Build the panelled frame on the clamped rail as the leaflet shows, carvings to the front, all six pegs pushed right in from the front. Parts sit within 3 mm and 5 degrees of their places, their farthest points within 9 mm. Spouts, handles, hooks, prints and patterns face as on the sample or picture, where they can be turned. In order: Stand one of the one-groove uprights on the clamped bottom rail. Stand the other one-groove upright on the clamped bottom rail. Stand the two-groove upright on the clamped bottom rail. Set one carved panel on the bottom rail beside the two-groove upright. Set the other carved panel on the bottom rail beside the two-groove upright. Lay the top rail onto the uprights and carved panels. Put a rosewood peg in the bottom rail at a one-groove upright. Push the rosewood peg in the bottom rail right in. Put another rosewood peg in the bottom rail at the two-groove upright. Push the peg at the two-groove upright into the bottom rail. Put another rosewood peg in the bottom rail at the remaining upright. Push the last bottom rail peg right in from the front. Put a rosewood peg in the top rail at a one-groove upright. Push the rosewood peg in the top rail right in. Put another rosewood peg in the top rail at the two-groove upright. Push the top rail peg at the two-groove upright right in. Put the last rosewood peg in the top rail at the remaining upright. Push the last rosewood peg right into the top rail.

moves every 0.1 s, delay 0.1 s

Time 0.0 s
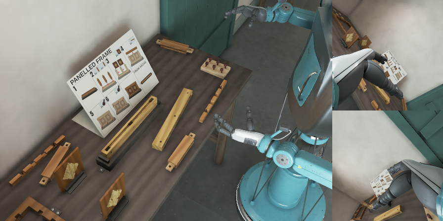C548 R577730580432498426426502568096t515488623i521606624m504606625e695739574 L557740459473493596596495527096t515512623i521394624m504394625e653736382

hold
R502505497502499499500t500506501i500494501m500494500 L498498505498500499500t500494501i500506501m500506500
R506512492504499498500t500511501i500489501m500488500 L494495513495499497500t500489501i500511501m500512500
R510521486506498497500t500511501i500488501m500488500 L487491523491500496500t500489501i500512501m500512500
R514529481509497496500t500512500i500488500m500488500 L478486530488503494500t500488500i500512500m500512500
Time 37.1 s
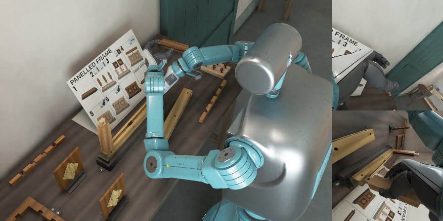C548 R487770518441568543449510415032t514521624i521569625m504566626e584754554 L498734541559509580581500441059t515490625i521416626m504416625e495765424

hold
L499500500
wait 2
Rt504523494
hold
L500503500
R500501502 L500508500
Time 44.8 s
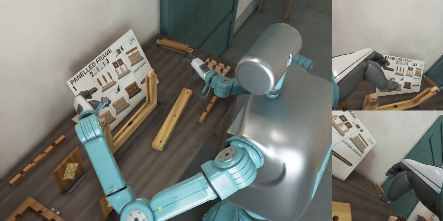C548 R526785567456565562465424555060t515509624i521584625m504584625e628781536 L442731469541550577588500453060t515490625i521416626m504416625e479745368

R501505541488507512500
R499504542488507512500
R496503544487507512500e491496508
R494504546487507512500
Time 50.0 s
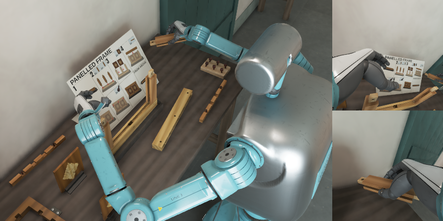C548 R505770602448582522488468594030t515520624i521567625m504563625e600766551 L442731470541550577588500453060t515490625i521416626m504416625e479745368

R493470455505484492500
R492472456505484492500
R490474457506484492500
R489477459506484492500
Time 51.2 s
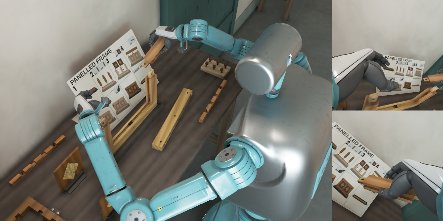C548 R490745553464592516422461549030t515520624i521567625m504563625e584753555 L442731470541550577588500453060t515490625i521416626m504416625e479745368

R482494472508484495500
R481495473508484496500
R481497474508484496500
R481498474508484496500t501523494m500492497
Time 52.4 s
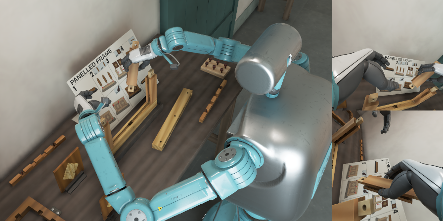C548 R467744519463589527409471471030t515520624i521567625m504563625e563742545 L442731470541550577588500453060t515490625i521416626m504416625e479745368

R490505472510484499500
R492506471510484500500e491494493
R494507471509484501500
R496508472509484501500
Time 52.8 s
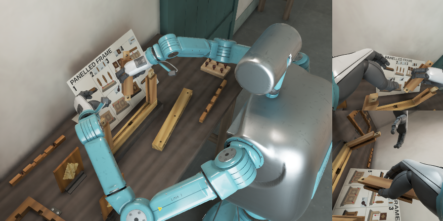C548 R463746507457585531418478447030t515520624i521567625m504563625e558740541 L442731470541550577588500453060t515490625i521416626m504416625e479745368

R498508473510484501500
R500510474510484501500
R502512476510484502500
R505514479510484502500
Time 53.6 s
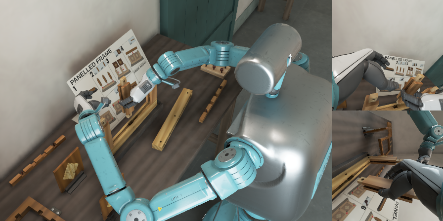C548 R464757489439573531452497412030t514520624i521567625m504563625e556741538 L442731470541550577588500453060t515490625i521416626m504416625e479745368

R505516498503495501500
R502510500
hold
hold
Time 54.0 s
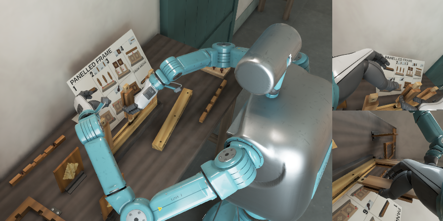C548 R466762488436571529458500409030t514520624i521567625m504563625e558744539 L442731470541550577588500453060t515490625i521416626m504416625e479745368

hold
R500503499499499501500 L506500507501501499500
R501506499499498503500 L513501515504502497500e500503505
R501508500 L521502525506502496500
R500508500499499502500 L526501531508503495500
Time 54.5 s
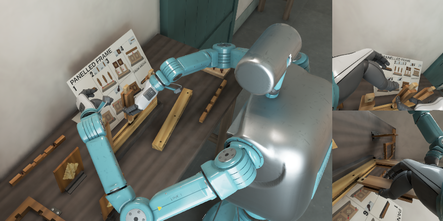C548 R466763487434570528460499409030t514520624i521567625m504563625e559746540 L445731472543547577588500452060t515490625i521416626m504416625e479746370

R500507499 L529500535509503495500
R500505500 L530499536509503494500
R500503500 L531496536508503495500
L531495537508503495500
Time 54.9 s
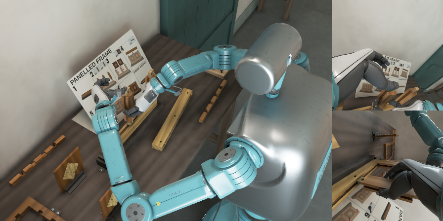C548 R466766487433569527460497408030t514520624i521567625m504563625e561748540 L457731487549534580585499448060t515490625i521416626m504416625e480752377

Rt503523495 L531495537508503495500
L530496536509503495500
L527502533509503494500
L523510529509503494500
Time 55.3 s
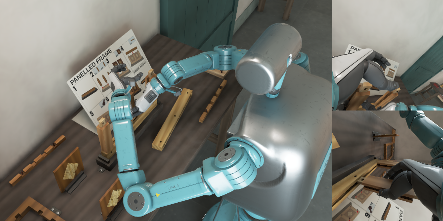C548 R466766487433569527460497408030t514519624i521566625m504563625e561748540 L470728502555521581583499444060t515490625i521416626m504416625e481757389

L514516518507502496500
L506517507504501498500
L501511501
L500504500
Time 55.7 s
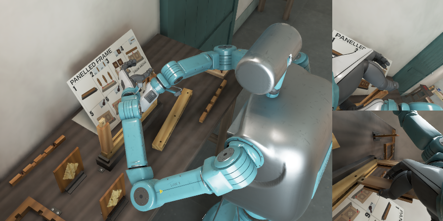C548 R466766487433569527460497408030t514519624i521566625m504563625e561748540 L477733510558509581581500441060t515490625i521416626m504416625e486765395

hold
hold
L500505500
R500500500 L500511500
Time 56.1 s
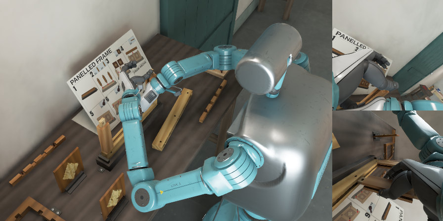C548 R466766487433569527460497408030t514519624i521566625m504563625e561748540 L477734510558509581581500441060t515490625i521416626m504416625e486765395

L500514500
R500501500 L499514500
R500504500 L499517500
R500507500 L499519500
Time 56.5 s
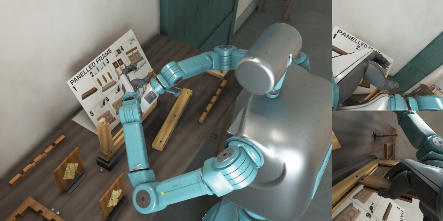C548 R466768487433570527460498408030t515520624i522567625m504563625e561748540 L477738510558510581581501441060t515490625i521416626m504416625e487767394

R500508500 L500520500
R500508500 L500519500
R501509500 L500520500
R501507499 L501519499
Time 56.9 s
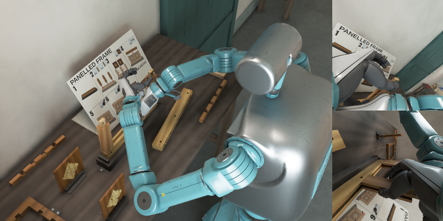C548 R466773487433569527460497408030t515520624i522567625m504563625e562751539 L477743510558512581581501442060t515490625i521416626m504416625e488768393

R501506499 L500518499e504506494
R500506500t504523495
hold
hold
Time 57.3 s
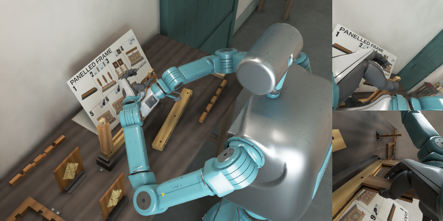C548 R466773487432568527460497408030t513520624i521567625m503563625e562752539 L477744510557516580581502442060t515490625i521416626m504416625e487767392

R500503500 L501505500505501493500
R500501500500500499500 L501494500t500498500i500502500m500503500
R501499500500500500500 L500479498504501495500t500492500i500507500m500508500
R501500500t504518497i499489497m501494498 L499468492502500500500t500488500i500511500m500512500
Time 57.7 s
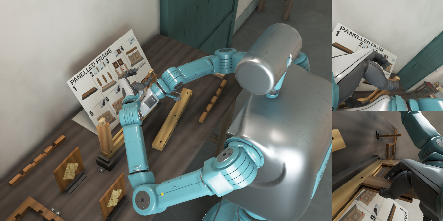C548 R466773487432569527460497408030t514520624i521567625m504563625e562752539 L477743510558514580581499441057t515489625i521417626m504417625e487767393

Rt501506499i500496499m500498499 L496472476497499504500t500489500i500512500m500512500
Rt499500500i500501500m500501500 L492485460494499507500t500498499i500503499m500501499
Rt499499500i500501500m499501500 L490498451493500507500t501488498i500509498m500504499
Rt499499500i500502500m500502500 L490507450493500506500t500497500i500502500m500502500
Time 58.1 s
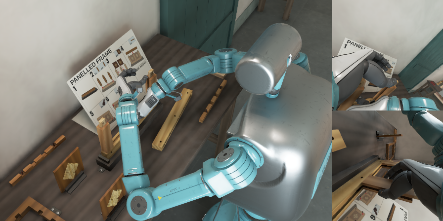C548 R466773487432568527460497408034t514518625i521568625m504565626e562752539 L475734498556523580582502442037t515479624i521428625m504427625e483761386

Rt500498500i500502500m500502500 L490511450493500506500t500501500i500499500m500501500
R502500499t500496500i500506500m500507500 L489513450494500505500t500494499i500505500m500503500
R509497495t501490499i500511500m500516499 L489513450494500505500t499500500i500500501m500501500
R516493491499501500500t501490500i500513500m500516500 L489513451494500505500t500495500i500503500
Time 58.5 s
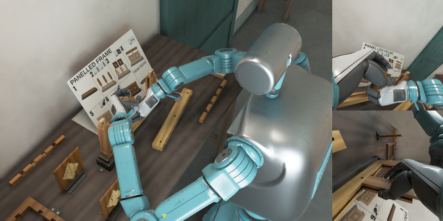C548 R467773487432569527460497408042t514515625i521573625m504570626e562752539 L470739477553535577582503442026t516473624i521433625m504431625e485755365

R521486491495502501500t501495500m501512500 L490512451495500505500t500503501i500498500
R522479496491504501500t501500500 L489511450495500505500i500498500
R519468506488506501500m500502500 L489510451494500505500
R514460514487507501500 L490508452494500505500
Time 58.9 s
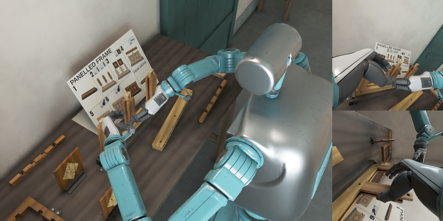C548 R475766484432570523457488411061t515508624i521584625m504585625e566754542 L465744455549545574582505443028t515474624i521431625m504431625e493746346

R506460519488507501500t500501500 L491507456495500504500
R499463521489506501500 L492505460495501504500e519495483
R492464523489506501500 L491505460495501504500e520517490
R485464526488508501500 L490507454495500504500
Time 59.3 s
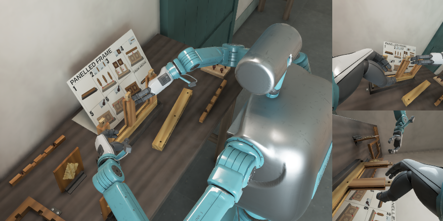C548 R477749492433572517449472419060t515509624i521584625m504585625e569751546 L461747437546554571581506442029t515475624i521431626m504431625e501737334

R479464528488508501500 L490509450494499505500
R475467528488507501500 L489511448492499506500
R475473525490506502500 L490515452491499507500
R480481519493505502500 L493523461491500507500
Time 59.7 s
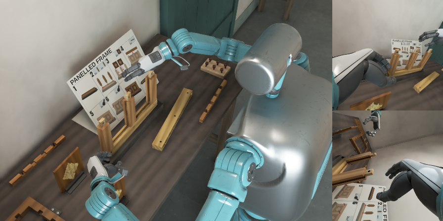C548 R469735503434574511441458431060t515509624i521584625m504585625e567745548 L456751416540564566581508442029t515475624i521431626m504431625e510747331

R487488512496503501500 L496528473492500506500
R494495506 L498527487494500504500
L500520497497499503500
R500500500 L501511500
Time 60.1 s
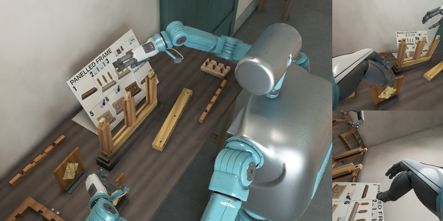C548 R464730508433574510439454435060t515509624i521584625m504585625e565742547 L454761407535573559581509441029t515475624i521431626m504431625e516752331

hold
hold
hold
hold
L500507502t500498500i500502500m500501500
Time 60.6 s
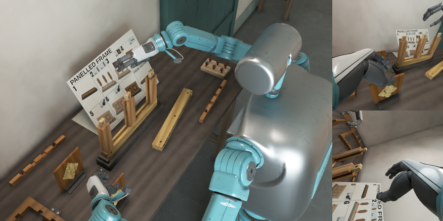C548 R464730508433574510439454435060t515509624i521584625m504585625e565742547 L455763407534573559581510442029t515475624i521431626m504431625e517754331

L501514503500501499500t500495500i500505500m500504500
L502518503t500495500i500506500
L501518503t500495500i500506500m500504500e504503500
L501516502t500496500i500506500m500504500
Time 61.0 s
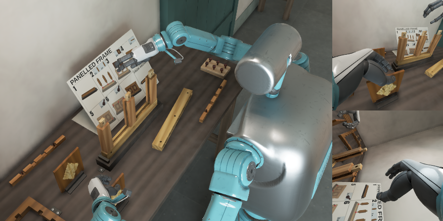C548 R464730508433574510439454435060t515509624i521584625m504585625e565742547 L455769408535573559580509441021t516471624i521436626m504434625e518755331

L501513501t500496500i500506500m500504500
L501508500t499496500i500506500m500504500
L500503500t499496500i500506500m500504500
Lt500495500i500506500m500504500
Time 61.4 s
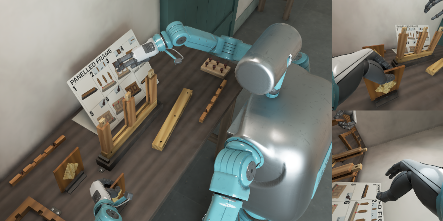C548 R464730508433574510439454435060t515509624i521584625m504585625e565742547 L455773408535573559581509441010t515466625i521443626m504439625e519756332

Lt500497500m500504501
Lt500500499i500501499m500504500
Lt500500499m500505500
Lm500506500
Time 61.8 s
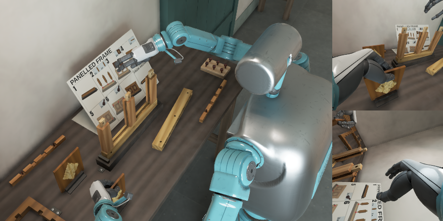C548 R464730508433574510439454435060t515509624i521584625m504585625e565742547 L455773408535573559581509441006t515466625i521445626m504444625e519756332

Lt500495499i500505499m500501500
Lt501486496i499509497m500501498
Lt502480493i499513495m500503496
Lt502479492i499514494m500505496
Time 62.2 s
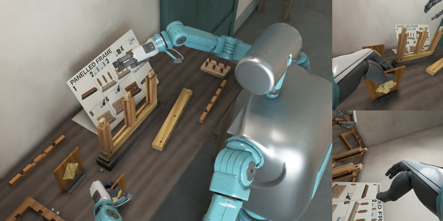C548 R464730508433574510439454435060t515509624i521584625m504585625e565742547 L455773408535573559581509441003t515465624i521446626m504446625e519756332

hold
R501500501500501500500 L500498500i498514494m500505498
R504500506500503500500 L500489500
R509500511500505500500 L499478501
R514499517501507501500 L494471506503500497500
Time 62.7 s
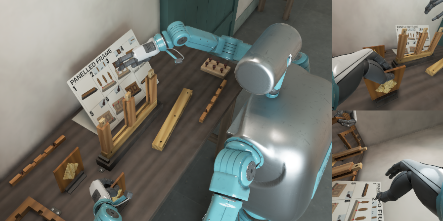C548 R465730509434574512437454437060t515509624i521584625m504585625e565742547 L455771408535573559581509442002t515464624i522447626m504446624e519756331

R516499520501508501500 L488469513506501494500
R513500518501507500500 L483468524507502492500
R510500513501505500500 L481466532506502492500
R505500507 L483467529504502494500e468463507
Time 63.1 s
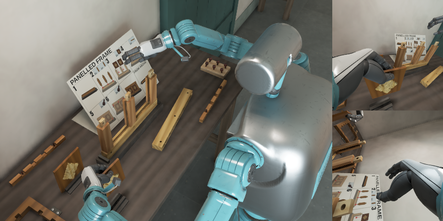C548 R471730517435573520432454443060t515509624i521584625m504585625e571744551 L450757416543565563580506440002t515464624i522447626m504446625e509749333

R502500503 L487469523503501496500e475467507
L490470520503501497500e479485512
L492467521502501498500e478504521
L493462524501501499500e474512530
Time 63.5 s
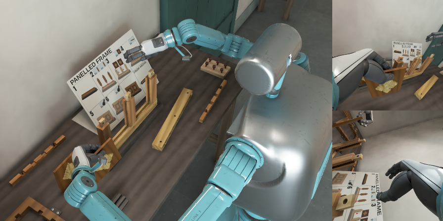C548 R472730518435573521431454444060t515509624i521584625m504585625e572744552 L446744426548559565579503438002t515464624i522447626m504446625e498737337

L495457527500501499500
L498454530500502499500
L500453533
L503455535499501501500
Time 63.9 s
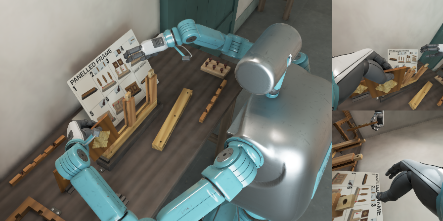C548 R472730518435573521431454444060t515509624i521584625m504585625e572744552 L444726438551558563577501436002t515464624i522447626m504446625e486739350

L506458538498501502500
L509461541498500503500
L512467544497499504500
L514472547496499504500
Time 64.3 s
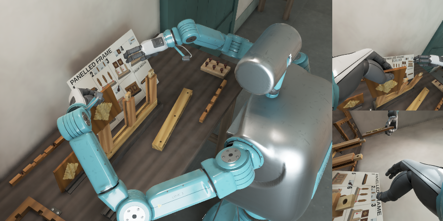C548 R472730518435573521431454444060t515509624i521584625m504585625e572744552 L447710454550562561577501436002t515464624i522447626m504446625e476732367

L516482547495498505500t503481493i497515493m501506497
L518493546495496507500
L515505533495496507500
L509513515497497505500t505481493i502514494
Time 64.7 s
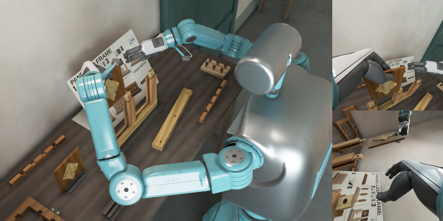C548 R472730518435573521431454444060t515509624i521584625m504585625e572744552 L454704474542570557579503438002t513464624i517447625m504446625e472725383

L504513503
L501507499
L500501499500500500500
L500499500
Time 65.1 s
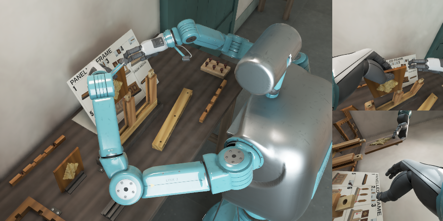C548 R472730518435573521431454444060t515509624i521584625m504585625e572744552 L455709475539573557580504440002t515464624i522447625m504446625e472727383

hold
L500500500499499500500
L500501500498498500500
L500501500498497501500
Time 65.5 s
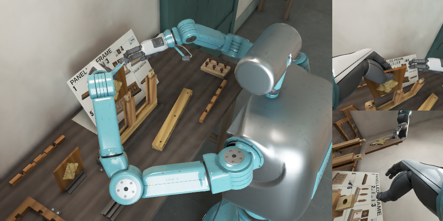C548 R472730518435573521431454444060t515509624i521584625m504585625e572744552 L455709475538573557581504441002t515464624i522447625m504446625e472726383

L500501500498497501500
L500501499498497501500
L500501500498497500500
L500501500498497500500
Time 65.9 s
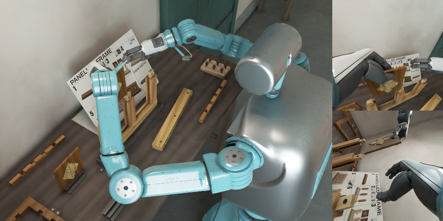C548 R472730518435573521431454444060t515509624i521584625m504585625e572744552 L455709475535575556583503444002t515464624i522447625m504446625e472726383

L501501500498497501500
L501504500498497501500
L500507500
L500512500499499500500
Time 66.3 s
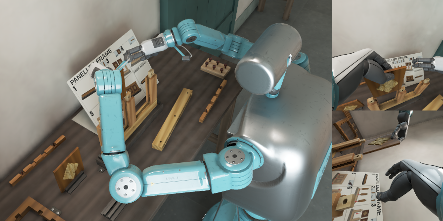C548 R472730518435573521431454444060t515509624i521584625m504585625e572744552 L455711475532577555585502448002t515464624i522447625m504446625e472725384

L500515500
L500515499
L500514499i498515494m500505498
L500512500
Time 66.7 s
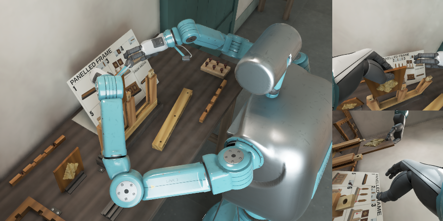C548 R472730518435573521431454444060t515509624i521584625m504585625e572744552 L455717475531577555586502448002t515464624i522447625m504446625e472728382

L500511500
L500509500
hold
hold
